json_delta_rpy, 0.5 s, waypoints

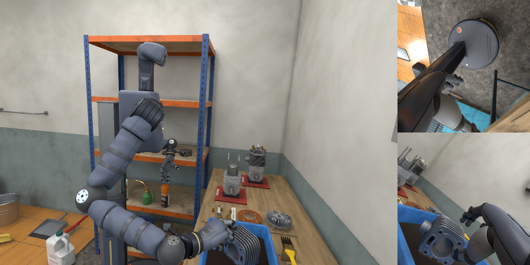R 338 -422 135, 66 28 -70, 64 27 72, 54, tips 15 13 125, 24 81 126, 6 81 125, -10 41 66, -22 39 59. L 198 150 119, 26 -88 -40, 57 -20 80, 96, tips 15 12 123, 21 -106 124, 4 -106 125, -13 -107 122, -28 -104 102. Base. Camera 116 -969 602, 20 96 -18, 98 -19 5

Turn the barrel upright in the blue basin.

{"right": {"position": {"x": 41.4, "y": 18.1, "z": -28.2}, "rotation": {"roll": 3.2, "pitch": -8.3, "yaw": 0.3}, "thumb": {"thumb_x": 0.0, "thumb_y": -0.1, "thumb_z": 0.0}, "index": {"index_x": 0.0, "index_y": 0.2, "index_z": 0.0}, "ring": {"ring_x": 0.0, "ring_y": 0.0, "ring_z": 0.1}, "little": {"little_x": 0.2, "little_y": 0.0, "little_z": 0.0}}, "left": {"position": {"x": 0.1, "y": 0.0, "z": 0.0}}}
